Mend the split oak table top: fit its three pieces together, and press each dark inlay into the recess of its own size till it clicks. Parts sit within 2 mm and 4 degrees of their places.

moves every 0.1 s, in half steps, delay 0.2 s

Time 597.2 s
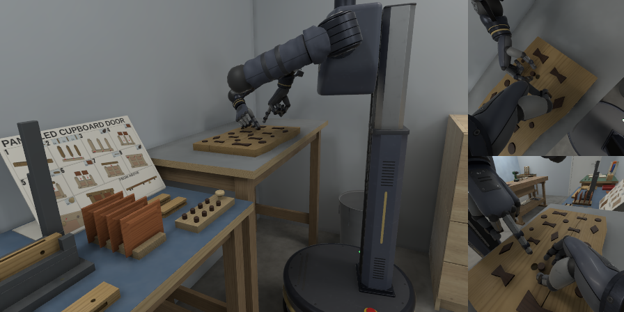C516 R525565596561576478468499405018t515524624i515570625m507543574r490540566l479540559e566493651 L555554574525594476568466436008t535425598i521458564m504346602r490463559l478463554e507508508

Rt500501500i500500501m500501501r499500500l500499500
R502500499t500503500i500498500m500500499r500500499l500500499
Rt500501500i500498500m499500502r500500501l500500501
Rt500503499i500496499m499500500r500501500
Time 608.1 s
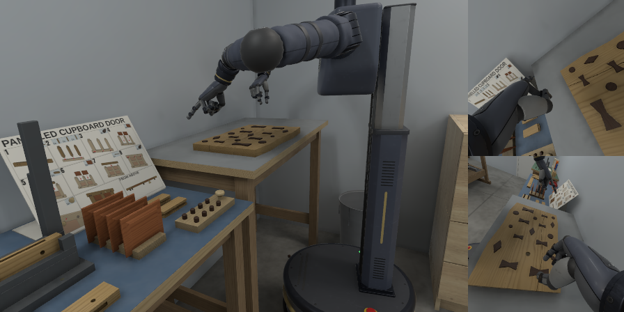C516 R536538616517597480425500433015t515526625i515568626m507543574r490540566l478539559e618479665 L482542506508600496590491458008t535425598i521458564m504346602r490463559l478463554e517492420

L474502402503492508500
L476504401502490506500
L476502406502490506500
L480502425502494506500
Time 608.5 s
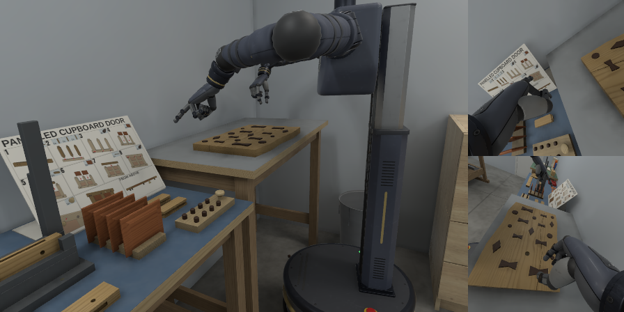C516 R536538616517597481425500434015t515526625i515568626m507543574r490540566l478539559e619479664 L476542484503600499593497464008t535425598i521458564m504346602r490463559l478463554e533488405

L485502448501496504500
L494500476
L498500494500498500500
hold
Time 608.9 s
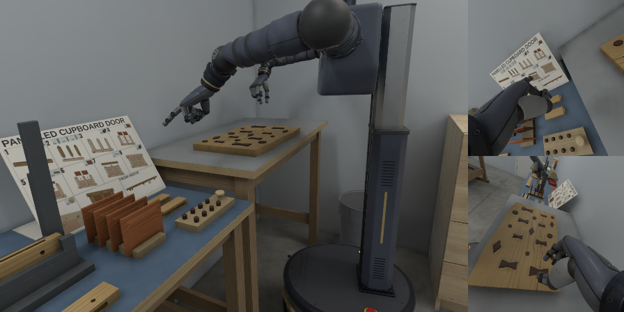C516 R536538616517597481425500434015t515526625i515568626m507543574r490540566l478539559e619479664 L472543469500600500595500468008t535425598i521458564m504346602r490463559l478463554e544483399

hold
hold
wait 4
Le501504502
hold
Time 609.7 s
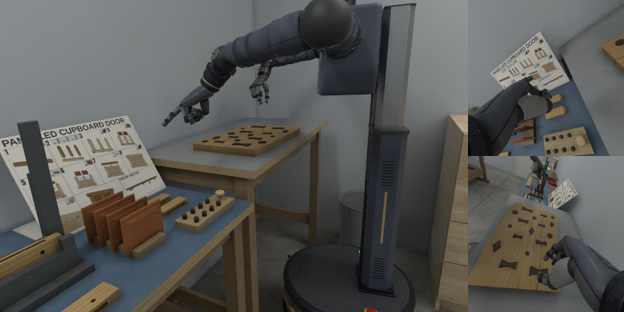C516 R536538616517597481425500433015t515526625i515568626m507543574r490540566l478539559e619479664 L472543469500600500595500469008t535425598i521458564m504346602r490463559l478463554e545483399

Le501502502
Le501500502
Le501500502
Le501500502
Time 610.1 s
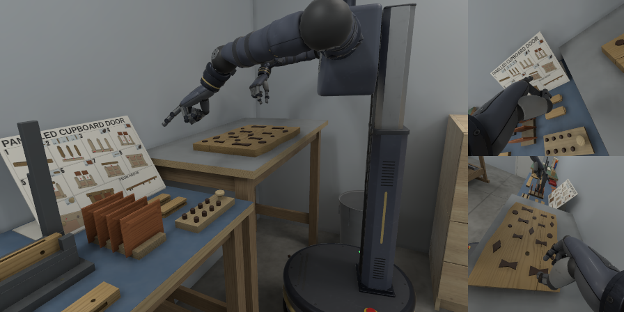C516 R536538616517597481425500433015t515526625i515568626m507543574r490540566l478539559e619479664 L472543469500600500595500469008t535425598i521458564m504346602r490463559l478463554e545484399

hold
hold
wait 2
Le499502503
hold
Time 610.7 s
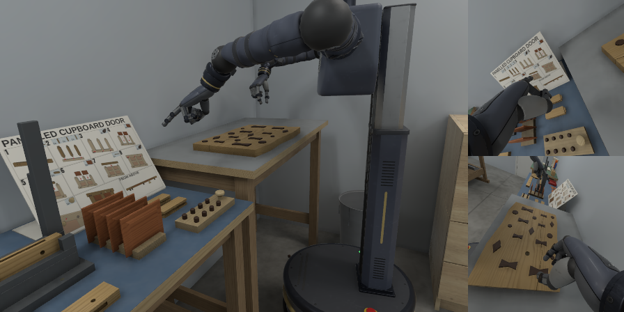C516 R536538616517597481425500434015t515526625i515568626m507543574r490540566l478539559e619479664 L471543469500600500595500469008t535425598i521458564m504346602r490463559l478463554e545484399

hold
hold
hold
L513498477
L529498453500498500500
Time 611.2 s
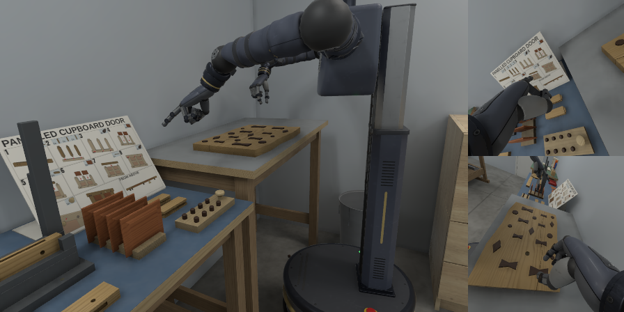C516 R536538616517597481425500433015t515526625i515568626m507543574r490540566l478539559e619479664 L471543469500600500595500469008t535425598i521458564m504346602r490463559l478463554e545484399

L540498430500494500500
L548496416500494500500
L552498408500494500500
L554498407502494499500
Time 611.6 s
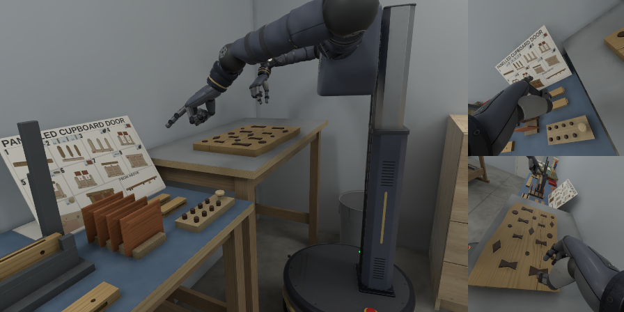C516 R536538616517597481425500433015t515526625i515568626m507543574r490540566l478539559e619479664 L478542458499600500596500471008t535425598i521458564m504346602r490463559l478463554e555478395

L554498407502494499500
L553498406500494500500
L554500407499494498500
L555504409499494498500
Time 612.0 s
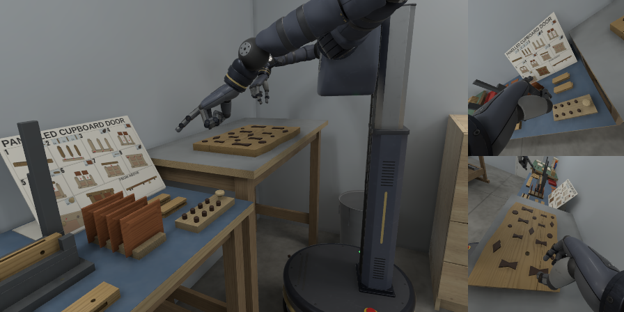C516 R536538616517597481425500434015t515526625i515568626m507543574r490540566l478539559e619479664 L490542437499600500597501476008t535425598i521458564m504346602r490463559l478463554e576465394

L559510411
L561518414
L564526420500502500500
L568536425500506500500
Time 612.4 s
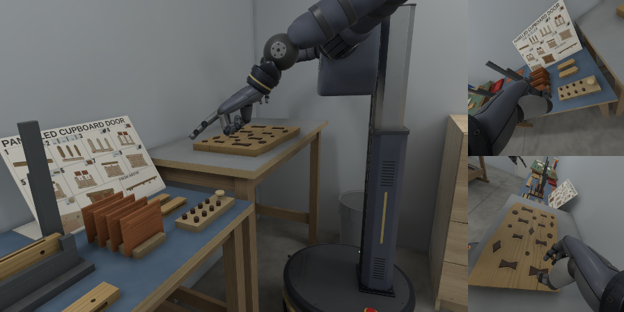C516 R536538616517597481425500433015t515526625i515568626m507543574r490540566l478539559e619479664 L503543417499600500598500479008t535425598i521458564m504346602r490463559l478463554e591454398

L569544431499510498500
L571550437499510498500
L570554442499512498500
L569556445499514498500
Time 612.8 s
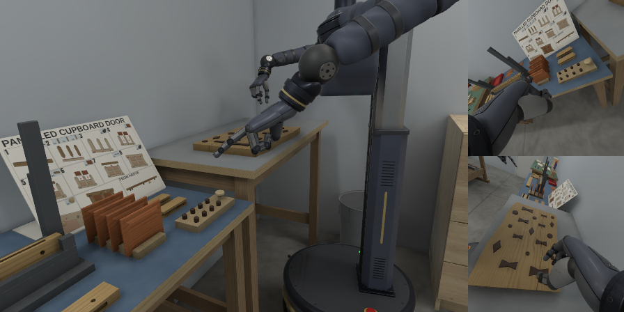C516 R536538616517597481425500433015t515526625i515568626m507543574r490540566l478539559e619479664 L518551400499600500597500475008t535425598i521458564m504346602r490463559l478463554e608464400

L569562448499514498500
L566570454499514498500
L559580466499514498500
L553588475499514498500
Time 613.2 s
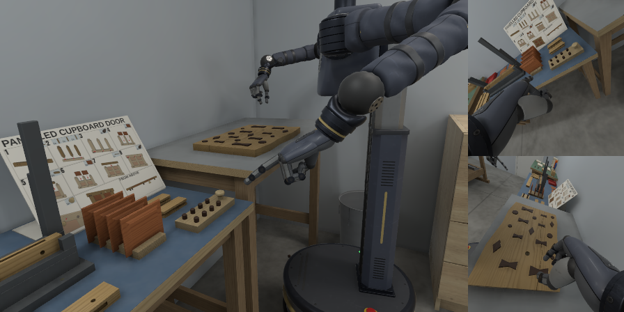C516 R536538616517597481425500433015t515526625i515568626m507543574r490540566l478539559e619479664 L533565389500600500594500466008t535425598i521458564m504346602r490463559l478463554e619480404

L544594488498514497500
L536598500497514495500
L527600511497514495500
L518600520498514497500
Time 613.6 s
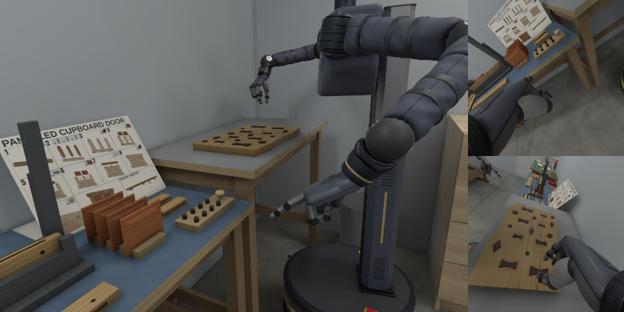C516 R536538616517597481425500434015t515526625i515568626m507543574r490540566l478539559e619479664 L544585384502600499590498456008t535425598i521458564m504346602r490463559l478463554e621494406

L514602525498514497500
L513602527497514495500
L511600528495514496500
L510600529496512498500
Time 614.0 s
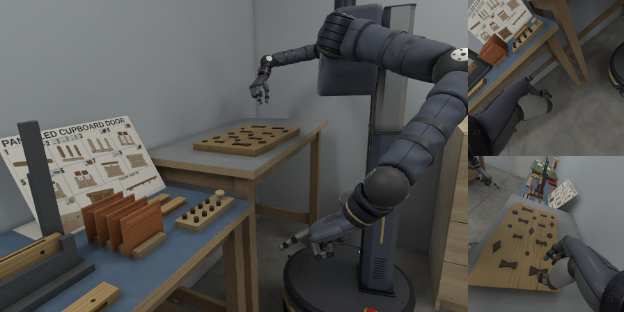C516 R536538616517597481425500434015t515526625i515568626m507543574r490540566l478539559e619479664 L549608389504600497585495447008t535425598i521458564m504346602r490463559l478463554e618509408

L511602528498512497500
L511602528498512497500
Re498492501 L511602528497512495500e465592559
L512602533492512498500e453614610
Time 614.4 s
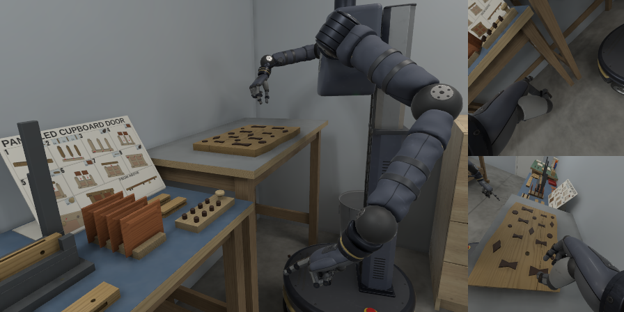C516 R536538616517597481425500433015t515526625i515568626m507543574r490540566l478539559e619479664 L551631395507600495578492438008t535425598i521458564m504346602r490463559l478463554e612526415

L518622546487512502500e436612625
R503502501 L524662558485514503500e404624635
L518648579483512504500e412606632
Re498496501 L517622584479510502500e435554590
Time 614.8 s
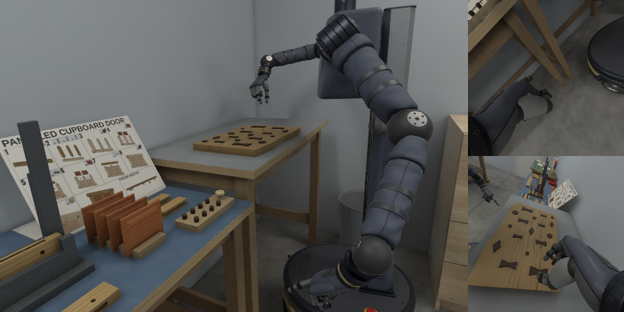C516 R536538616517597481425500434015t515526625i515568626m507543574r490540566l478539559e619479664 L553645394510599499572491432008t535425598i521458564m504346602r490463559l478463554e601540419

L512590583e475546586
Le542540568
L502508521e597528549
Le609524543
